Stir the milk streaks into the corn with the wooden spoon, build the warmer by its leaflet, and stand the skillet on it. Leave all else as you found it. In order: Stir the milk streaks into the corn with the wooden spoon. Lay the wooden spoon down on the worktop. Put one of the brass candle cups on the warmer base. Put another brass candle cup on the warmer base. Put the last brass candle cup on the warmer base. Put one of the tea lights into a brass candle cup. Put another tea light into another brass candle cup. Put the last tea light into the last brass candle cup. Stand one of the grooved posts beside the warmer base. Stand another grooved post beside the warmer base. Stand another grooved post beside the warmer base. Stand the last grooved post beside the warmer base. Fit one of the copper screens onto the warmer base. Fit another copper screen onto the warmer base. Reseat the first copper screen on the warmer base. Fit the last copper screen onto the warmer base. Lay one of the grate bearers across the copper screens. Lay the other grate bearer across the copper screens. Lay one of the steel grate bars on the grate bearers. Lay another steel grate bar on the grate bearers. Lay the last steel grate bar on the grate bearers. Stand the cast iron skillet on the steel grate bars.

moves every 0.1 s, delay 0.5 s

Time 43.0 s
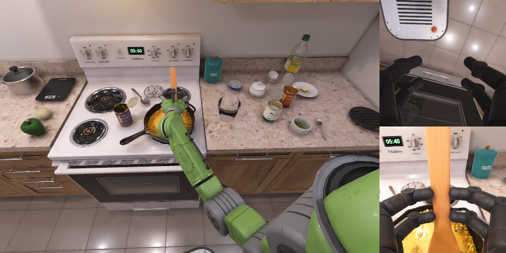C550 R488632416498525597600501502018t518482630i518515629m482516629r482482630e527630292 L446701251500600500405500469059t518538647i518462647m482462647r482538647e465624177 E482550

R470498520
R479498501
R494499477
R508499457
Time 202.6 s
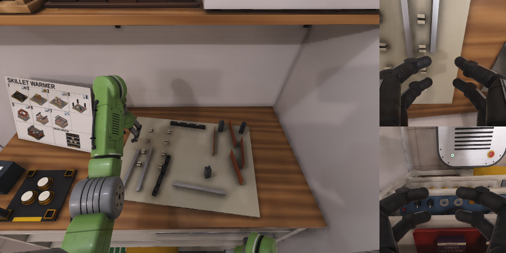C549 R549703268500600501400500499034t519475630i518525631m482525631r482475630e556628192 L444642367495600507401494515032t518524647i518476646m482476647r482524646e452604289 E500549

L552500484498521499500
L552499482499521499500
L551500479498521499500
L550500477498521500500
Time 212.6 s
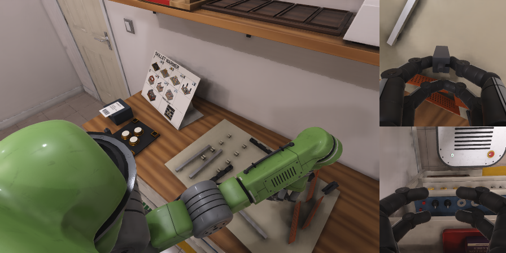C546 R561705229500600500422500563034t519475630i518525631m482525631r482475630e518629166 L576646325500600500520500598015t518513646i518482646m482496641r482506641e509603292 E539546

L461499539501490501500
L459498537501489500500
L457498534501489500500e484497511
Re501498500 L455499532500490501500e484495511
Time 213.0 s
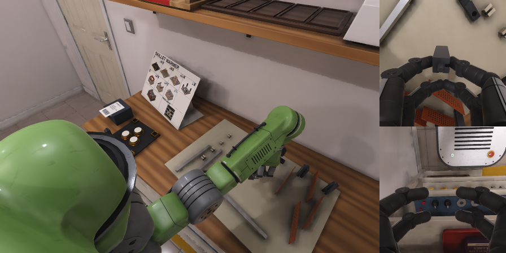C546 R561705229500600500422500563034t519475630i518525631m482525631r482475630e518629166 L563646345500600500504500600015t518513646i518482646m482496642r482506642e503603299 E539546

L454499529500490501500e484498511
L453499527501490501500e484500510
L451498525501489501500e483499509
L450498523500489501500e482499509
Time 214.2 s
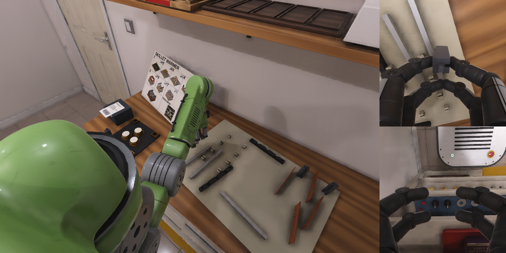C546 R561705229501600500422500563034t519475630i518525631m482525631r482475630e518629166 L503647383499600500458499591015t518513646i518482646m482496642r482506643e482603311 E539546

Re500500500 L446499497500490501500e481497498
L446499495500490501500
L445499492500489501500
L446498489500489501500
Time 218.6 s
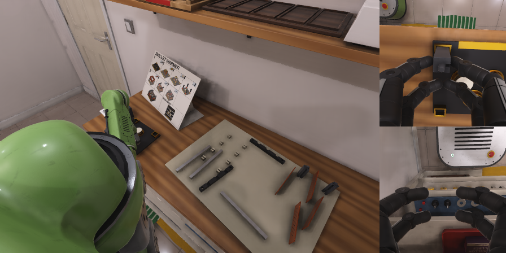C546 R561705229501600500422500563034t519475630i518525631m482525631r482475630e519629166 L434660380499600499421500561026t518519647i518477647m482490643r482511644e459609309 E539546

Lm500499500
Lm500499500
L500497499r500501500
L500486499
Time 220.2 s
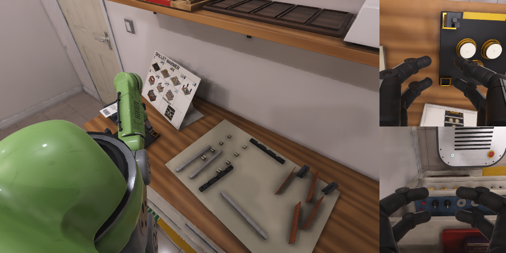C546 R561705229501600500422500563034t519475630i518525631m482525631r482475630e519629166 L451646391495600502421495561032t518524647i518476646m482476646r482524646e466603317 E539546

L554498510504500500500
L555499508504500499500
L556499506505500498500
L555500502505500498500
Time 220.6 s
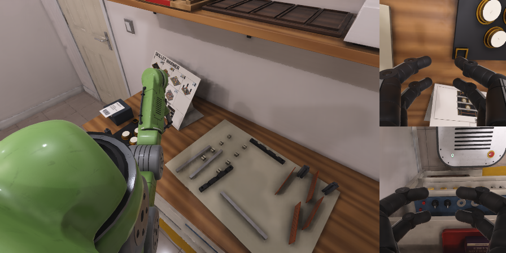C546 R561705229501600500422500563034t519475630i518525631m482525631r482475630e518629166 L472646400494600507420491560032t518524647i518476646m482476646r482524646e474603322 E539546

L555499499504499498500
L555499497504499498500
L555499495504500498500
L555499493504500498500
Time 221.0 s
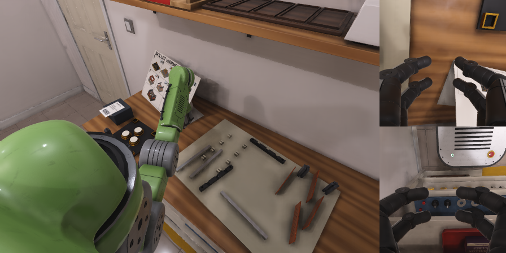C546 R561704229501600500422500563034t519475630i518525631m482525631r482475630e518629166 L496646405494599513420488559032t518524647i518476646m482476646r482524646e484603325 E539546

L554499491504500497500
L554499488504500496500
L553499486504500496500
L552499483503500497500
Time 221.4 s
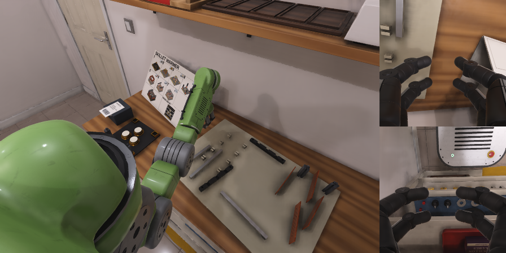C546 R561704229501600500422500563034t519475630i518525631m482525631r482475630e518629166 L520646405496598518419486557032t518524647i518476646m482476646r482524646e495604325 E539546

L552499481503500497500
L551500479503500496500
L550500478503500496500
L549499476502501495500
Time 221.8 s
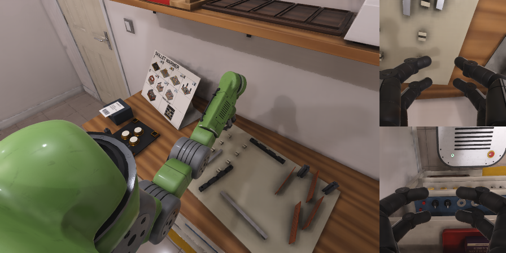C546 R561704229501600500422500563034t519475630i518525631m482525631r482475630e518629166 L544646402499597523418486556032t518524647i518476646m482476646r482524646e505604324 E539546

L548499473502501495500
L547499471502500495500e521495486
L546499470502500495500e520493486
L544499469502500495500
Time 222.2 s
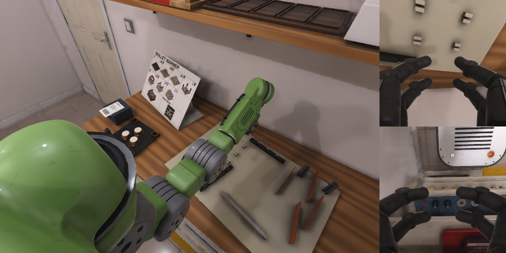C546 R561704229501600500422500563034t519475630i518525631m482525631r482475630e518629166 L567646394503596527418487555032t518524647i518476646m482476646r482524646e516603320 E539546

L543500467502500495500
L542499465501501495500
L541499463501501495500
L539499462501500495500
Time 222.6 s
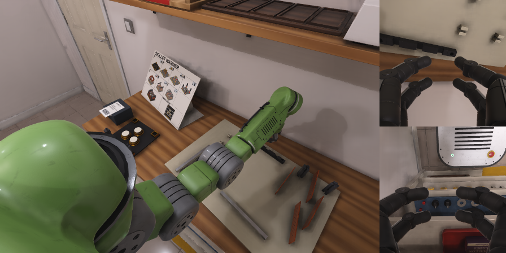C546 R561705229501600500422500563034t519475630i518525631m482525631r482475630e518629166 L588646382509595530417490555032t518524647i518476646m482476646r482524646e525600315 E539546

L536500462501500495500
L527499470500501496500
L517499479500501497500
L508499490
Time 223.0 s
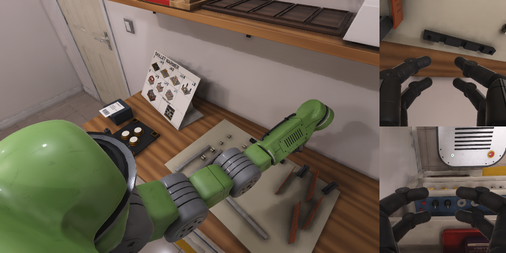C546 R561705229501600500422500563034t519475630i518525631m482525631r482475630e518629166 L607646368515594532417494555032t518524647i518476646m482476646r482524646e533598308 E539546

hold
hold
L498499500
hold
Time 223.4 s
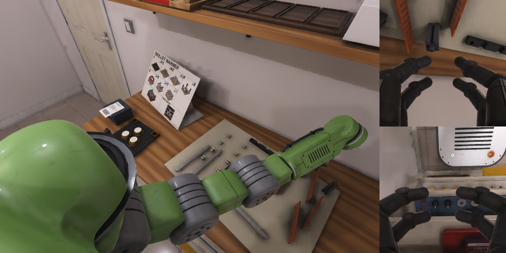C546 R561705229500600500422500563034t519475630i518525631m482525631r482475630e517629167 L622646354520592533417498555032t518524647i518476646m482476646r482524646e539596302 E539546

hold
L498499500
L497499500
hold
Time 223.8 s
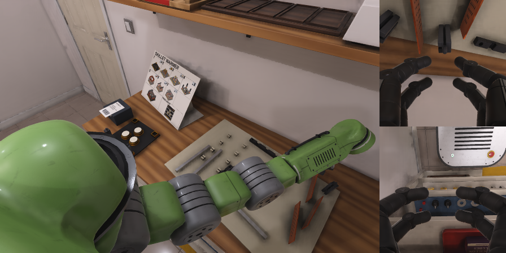C546 R561705229500600500422500563034t519475630i518525631m482525631r482475630e518629166 L623647353521592533417499555032t518524647i518476646m482476646r482524646e539596302 E539546

hold
hold
L498506501499497500500
L498512502499494499500
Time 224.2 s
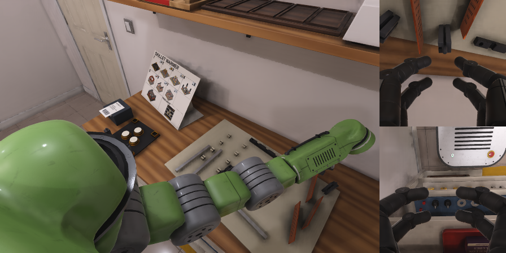C546 R561705229500600500422500563034t519475630i518525631m482525631r482475630e517629166 L623647353521592533417499555032t518524647i518476646m482476646r482524646e539596302 E539546

L498515501500495499500
L498516500
L498516500
L498514500
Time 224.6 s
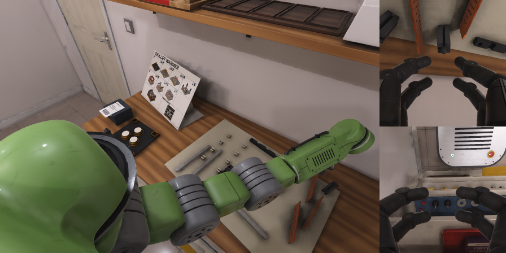C546 R561705229500600500422500563034t519475630i518525631m482525631r482475630e518629166 L623647353521592533417499555032t518524647i518476646m482476646r482524646e539596302 E539546

L499509499
L499505499
hold
hold
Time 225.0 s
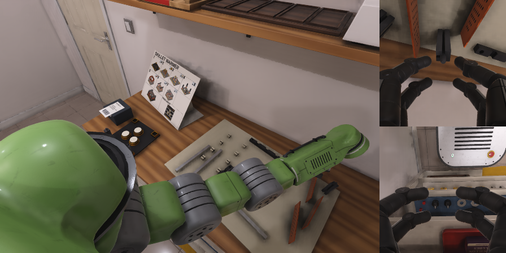C546 R561705229500600500422500563034t519475630i518525631m482525631r482475630e518629166 L623654353520592534413500550032t518524647i518476646m482476646r482524646e539598302 E539546

Lt500497500i500502500m500503500r500498500
Lt500491500i500508500m500508500r500492500
Lt500488500i500511500m500512500r500488500
Lt500494500i500511500m500510500r500489500
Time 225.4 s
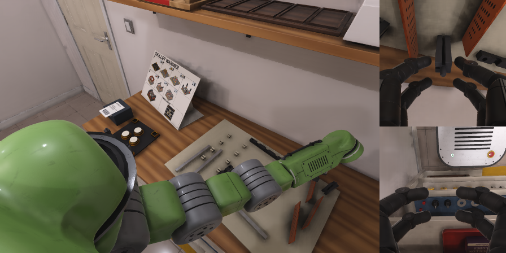C546 R561705229500600500422500563034t519475630i518525631m482525631r482475630e518629166 L623658353520592534414500550032t518524647i518476646m482476646r482524646e539599302 E539546

Lt500501499i500499500m500505500r500495500
Lt500493497i500508497m500505498r500495498
Lt500481492i500521490m500518491r500482491
Lt500472487i500534482m500530482r500470482
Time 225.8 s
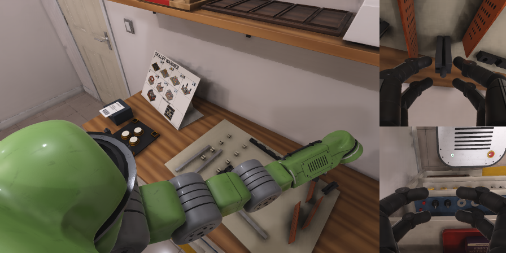C546 R561705229500600500422500563034t519475630i518525631m482525631r482475630e518629166 L623658353520592534414500550022t518518647i518480646m482481647r482520647e539599302 E539546

Lt500471485i500539478m500529481r500471481
Li500539477r500474483
L499498500m500526483
L499494500
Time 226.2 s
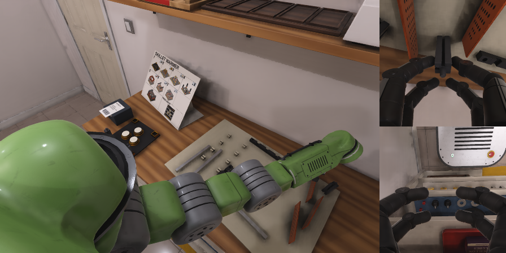C546 R561705229500600500422500563034t519475630i518525631m482525631r482475630e518629166 L623658353520592534414500550018t518516647i518483647m482490646r482511646e539599302 E539546

L498488500i500539478
L498483500
L498482500
L498487499
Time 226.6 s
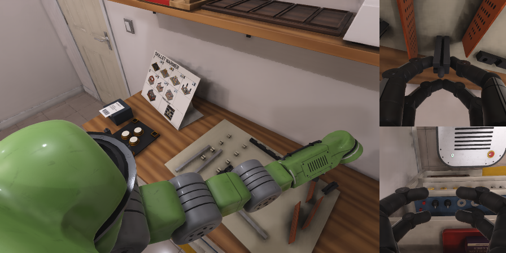C546 R561705229500600500422500563034t519475630i518525631m482525631r482475630e518629166 L623658353520592534414500550015t518514646i518483646m482495643r482505643e539599302 E539546

hold
hold
hold
L498485501
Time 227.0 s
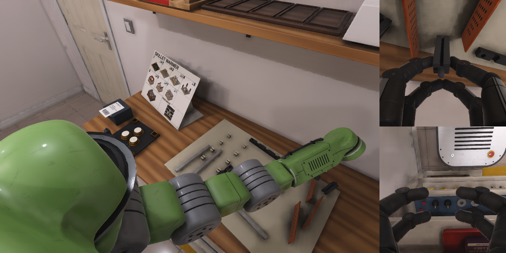C546 R561705229500600500422500563034t519475630i518525631m482525631r482475630e517629166 L622653353520592534414500550015t518514646i518483647m482495643r482505643e539598302 E539546

L496472503
L488468512500504500500
L479475522499507500500
L469484533499510500500
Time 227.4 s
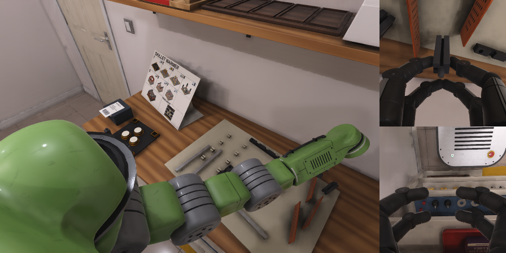C546 R561705229500600500422500563034t519475630i518525631m482525631r482475630e517629166 L623651353520592534414500550015t518514646i518483647m482495643r482505643e539598302 E539546

L462493539500512500500
L459498540500514500500
L458499538500514500500
L456499535500513500500
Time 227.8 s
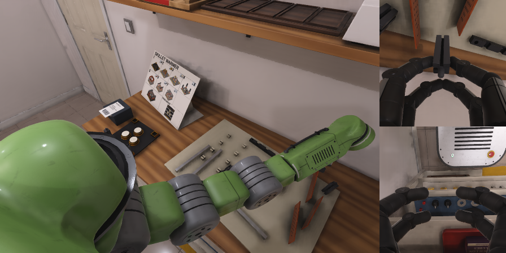C546 R561705229500600500422500563034t519475630i518525631m482525631r482475630e517629167 L619641357521592533416500554015t518514646i518483647m482495643r482505643e536597305 E539546

Re501501500 L455499533500513501500e473503518
L454498532500514501500e474501518
L453499531500514500500e474501519
L452499530500514500500e475500518
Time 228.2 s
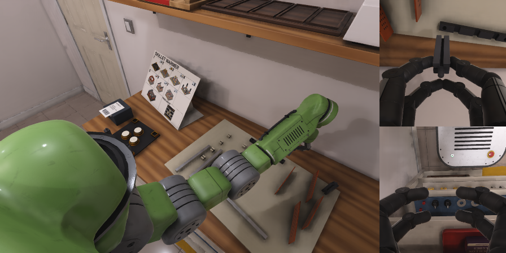C546 R561705229500600500422500563034t519475630i518525631m482525631r482475630e518629166 L604639373527592528427501568015t518514646i518483647m482495643r482505643e525602313 E539546

Re501500501 L451499528500514500500e475497517
L450499525500514500500
L450498523500514500500
L449498521500514500500
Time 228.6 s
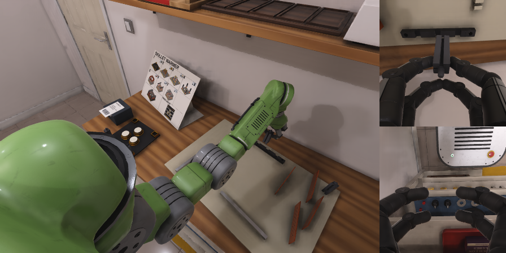C546 R561705229500600500422500563034t519475630i518525631m482525631r482475630e518628166 L585639387532592522443501582015t518514646i518483647m482495643r482505643e513604320 E539546

L448499519500515501500
L447499517500515501500
L447498516500515500500
L446498513500515500500
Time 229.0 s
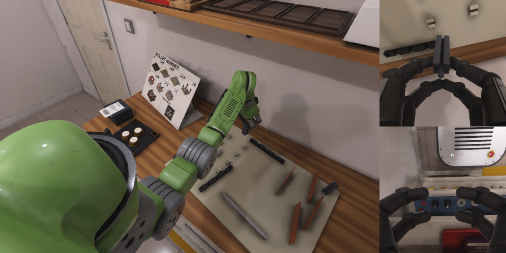C546 R561705229501600500422500563034t519475630i518525631m482525631r482475630e518629166 L564639399537592514461501592015t518514646i518483647m482495643r482505643e502603327 E539546

L446498511500515500500
L446498509500515501500
L446498506500515501500t500474486i500539477
L446498504500515500500
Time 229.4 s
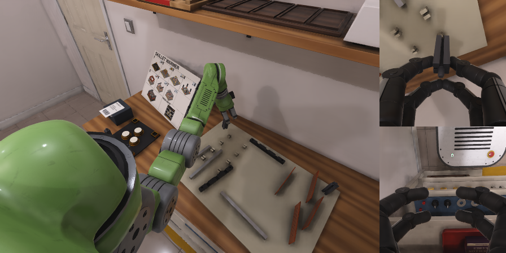C546 R561705229501600500422500563034t519475630i518525631m482525631r482475630e518629166 L542639407539592506483501598015t518514646i518483647m482495643r482505643e491600334 E539546

L445498502500516500500
L445498499500516501500
L446498497500516501500e477486509
L447498494500516501500e477492508
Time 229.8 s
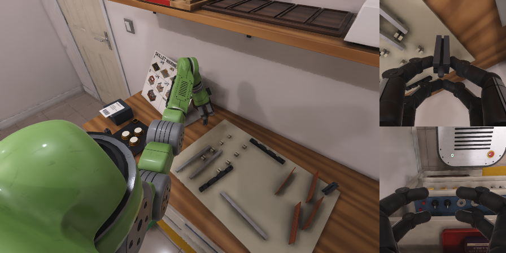C546 R561705229501600500422500563034t519475630i518525631m482525631r482475630e518629166 L518639412539592497505502600015t518514646i518483646m482495643r482505643e480594339 E539546

L447499492500516501500e477491506
L448501490500516501500e477491505
L450506489500515500500e479494504
Re501500500 L457518489500514500500e482504503
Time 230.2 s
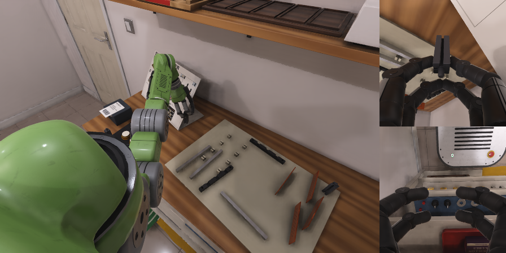C546 R561705229501600500422500563034t519475630i518525631m482525631r482475630e518629166 L495639412538592487528502596015t519514646i518483646m482495643r482505643e470587344 E539546

L466526490500511501500
L480527492500507501500
L491521495
L499511498
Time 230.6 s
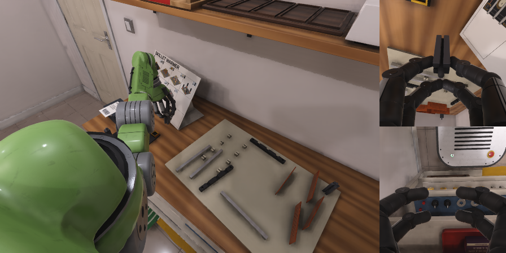C546 R561704229501600500422500563034t519475630i518525631m482525631r482475630e518629166 L472639409534592479550502587015t519514646i518483646m482495643r482505643e460584346 E539546

hold
hold
L500498498
hold
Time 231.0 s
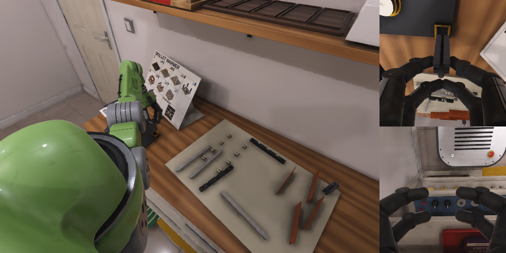C546 R562704229501600500422500563034t519475630i518525631m482525631r482475630e518629166 L459650406531592474561502579015t519514646i518483646m482495643r482505643e456588346 E539546

hold
L501498498
hold
hold
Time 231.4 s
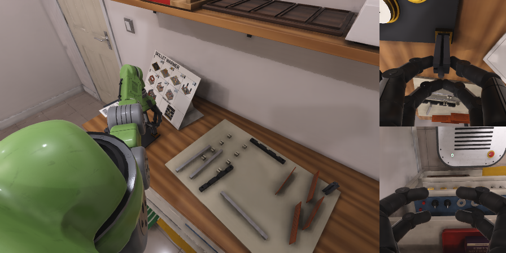C546 R561704229501600500422500563034t519475630i518525631m482525631r482475630e518629166 L459652406530592474561502579015t519514646i518483646m482495643r482505643e456589346 E539546

L501498498
hold
hold
L500500499501502500500
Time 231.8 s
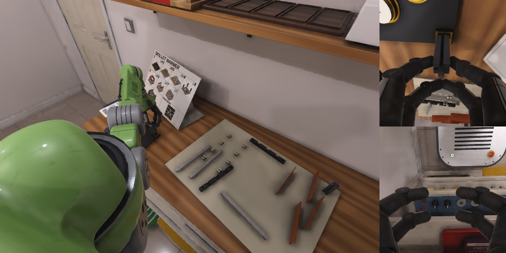C546 R561704229501600500422500563034t519475630i518525631m482525631r482475630e518629166 L459653406530592474561502579015t519514646i518483646m482495643r482505643e456589346 E539546

L500502499501503499500
L501503499500502499500
L500503498
L500503498
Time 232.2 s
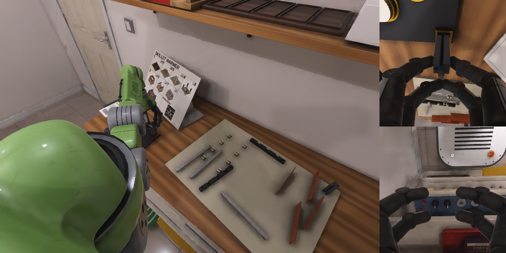C546 R561704229501600500422500563034t519475630i518525631m482525631r482475630e518629166 L459653405530592474561502579015t519514646i518483646m482495643r482505643e456589346 E539546

L500503499
L500504499
L500505498
hold
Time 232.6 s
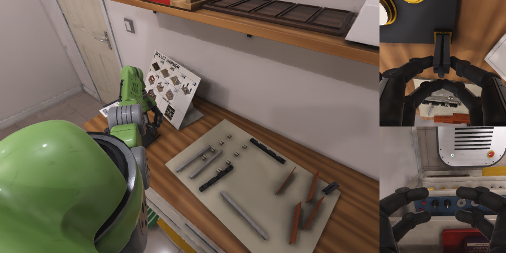C546 R561704229501600500422500563034t519475630i518525631m482525631r482475630e518629166 L459654406531591473563501577015t519514646i518483646m482495643r482505643e456590347 E539546

hold
hold
L500499498t500486495i500522491m500514493r500486493
Lt500500501i500501500m500501500r500499500
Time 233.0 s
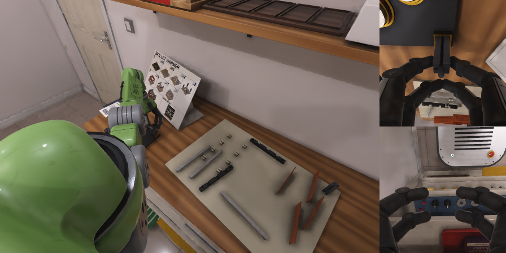C546 R561704229501600500422500563034t519475630i518525631m482525631r482475630e518629166 L459657406530591473563501577015t519514646i518483646m482495643r482505643e456591347 E539546

Lt500501500i500499500m500499500r500501500
Lt500501499i500498500m500499500r500501500
Lt500501498m500499499r500501499
Lt500502499i500498499m500498499r500502499
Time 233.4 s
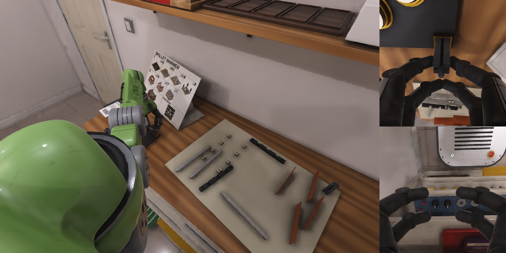C546 R561704229501600500422500563034t519475630i518525631m482525631r482475630e518629166 L459657405530592474563501577015t519514646i518483646m482495643r482505643e456591347 E539546

Lt500507500i500493500m500489502r500510502
Li500494500m500487503r500512503
Lt500504500i500497500m500488503r500511503
Li500501500r500507502
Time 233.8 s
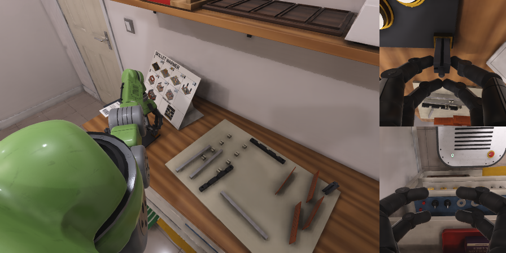C546 R561704229501600500422500563034t519475630i518525631m482525631r482475630e518629166 L459657406530592474563501577020t519517647i518480647m482493644r482507644e456591347 E539546

Li500502500m500496501r500504501
hold
Lr500502500
hold
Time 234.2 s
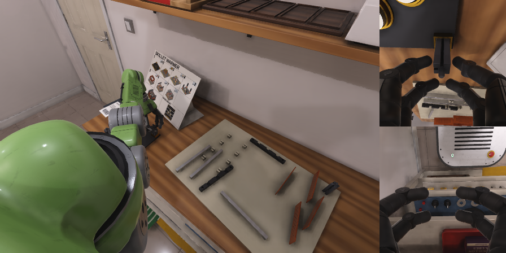C546 R561704229501600500422500563034t519475630i518525631m482525631r482475630e518629166 L459657405530592474563501577032t519523647i518475647m482483645r482517645e456591347 E539546

hold
L501485499
L501472499t500501500i500499500m500498500r500501500
L504468498502504501500
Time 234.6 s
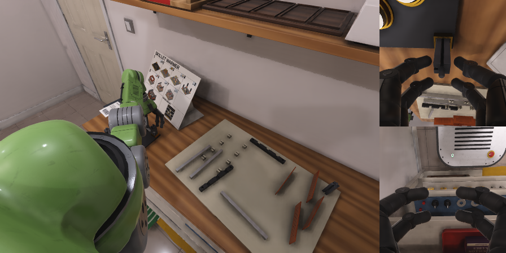C546 R561704229501600500422500563034t519475630i518525631m482525631r482475630e518629166 L459657405530592474563501577031t519523646i518477647m482478647r482522646e456591347 E539546

L510472496504509501500
L520480495508516502500e517502490
L529490495511523503500
L535497494512528504500
